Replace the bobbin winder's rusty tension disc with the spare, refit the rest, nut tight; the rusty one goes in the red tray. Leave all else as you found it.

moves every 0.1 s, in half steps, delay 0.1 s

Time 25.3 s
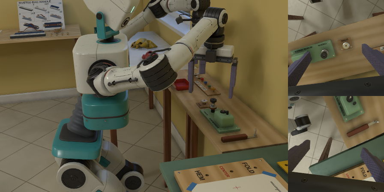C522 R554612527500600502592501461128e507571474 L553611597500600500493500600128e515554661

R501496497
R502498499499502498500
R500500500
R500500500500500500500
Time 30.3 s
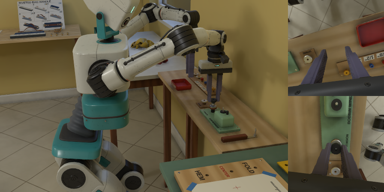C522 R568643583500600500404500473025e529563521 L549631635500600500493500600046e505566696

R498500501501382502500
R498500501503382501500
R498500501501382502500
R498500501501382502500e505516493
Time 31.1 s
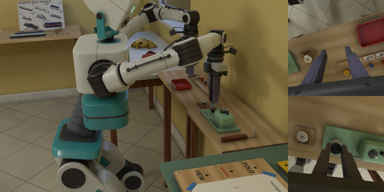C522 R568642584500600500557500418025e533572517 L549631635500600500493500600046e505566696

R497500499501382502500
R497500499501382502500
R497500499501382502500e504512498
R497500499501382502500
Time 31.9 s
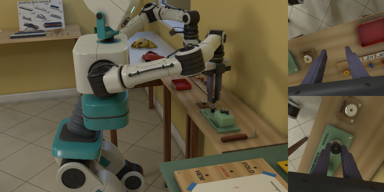C522 R568642584500600500576500565025e535579516 L549631635500600500493500600046e505566696

R497500499501382502500e503508501
R497500499501382502500
R497500499500382500500
R497500499500384500500
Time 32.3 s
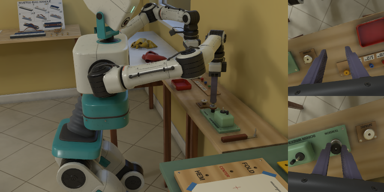C522 R568642584500600500497500600025e535581516 L549631635500600500493500600046e505566696

R497500499500396500500
R497500499500416500511
R498500501500446500500
R498500501500474500500
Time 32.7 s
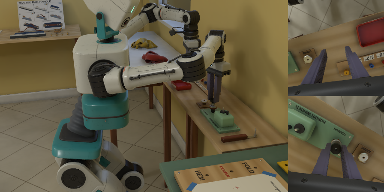C522 R568642584500600500437500578026e536583516 L549631635500600500493500600046e505566696

R497500499500490500500
hold
R502500499
hold
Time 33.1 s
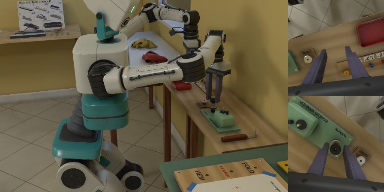C522 R568642583500600500436500576036e536583516 L549631635500600500493500600046e505566696

hold
hold
R500500500500534500500
R500500500498570501500
R500500500498594501500e496486502
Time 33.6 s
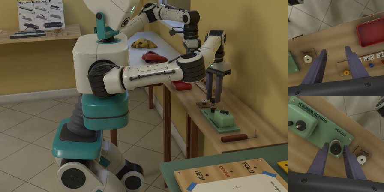C522 R568642583500600500450500587036e536583516 L549631635500600500493500600046e505566696

R500500500500606500500
R500498500500612500500
R500500500500616500500
R500500500500616500500
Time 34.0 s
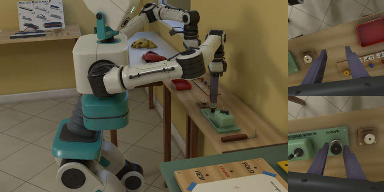C522 R568642584499600500539500592036e535580516 L549631635500600500493500600046e505566696

R500500500500614500500e496482502
R500500500500614500500
R501500502500614500500
R500500500500614500500
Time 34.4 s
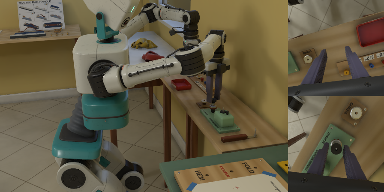C522 R568642584500600500591501540036e534577517 L549631635500600500493500600046e505566696

R500500500500614500500
R500500500500614500500
R500498500500614500500
R500500500500616500500e493476504
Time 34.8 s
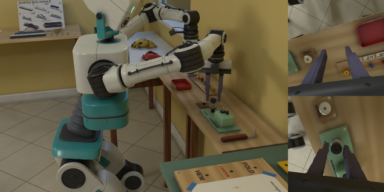C522 R568642584499600500585501447036e534575517 L549631635500600500493500600046e505566696

R500500500500616500500
R500500500498614501500
R500500500498614501500
R500500500500614500500
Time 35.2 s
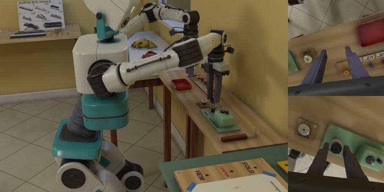C522 R568642583499600500524500403036e532570518 L549631635500600500493500600046e505566696

R498498501500614500500
R500500500498614501500
R501500502498614501500
R500500500499614498500e489474508
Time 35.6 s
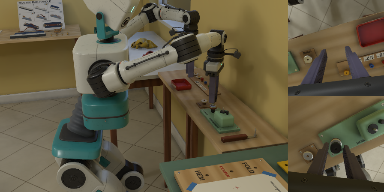C522 R568642584499600500442500419036e531567519 L549631635500600500493500600046e505566696

R499500498499612498500
R500498500500600500500
R501500502501582502464
R500500500500554500500
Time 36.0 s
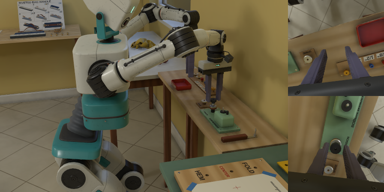C522 R568642584500600500401500484036e529562521 L549631635500600500493500600046e505566696

hold
R500500500500474500500
R497502499499434503500
R497502499498406501500
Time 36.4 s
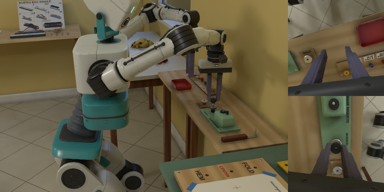C522 R568642584500600500401500485025e529563520 L549631635500600500493500600046e505566696

R497502499500390500500
R499502498501382502500
R499502498501382502500e508518493
R500502500500382500500
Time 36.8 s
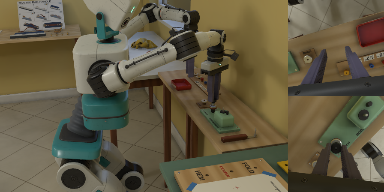C522 R568642584499600500454500411025e531567519 L549631635500600500493500600046e505566696

R500502500500382500500
R500502500502382499500
R500502500503382501500
R500502500501382502500
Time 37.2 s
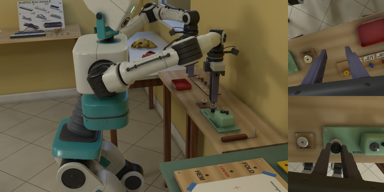C522 R568642583500600500541500409025e533572517 L549631635500600500493500600046e505566696

R501502502501384502500
R499502503503384501500
R499502503503382501500e504510498
R499502503501382502500
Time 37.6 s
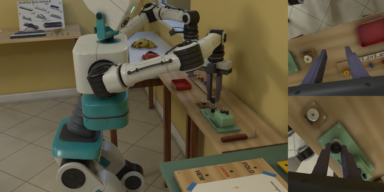C522 R568642583500600500596500474025e534575517 L549631635500600500493500600046e505566696

R499502503501382502500
R497502504501382502500
R497502504501382502500
R496502502501382502500
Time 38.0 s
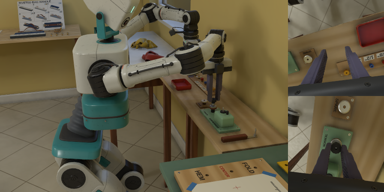C522 R568642583500600500587500549025e535578516 L549631635500600500493500600046e505566696

R496502502501382502500
R496502502501382502500
R496502502501382502500e502508499
R496502502501382502500
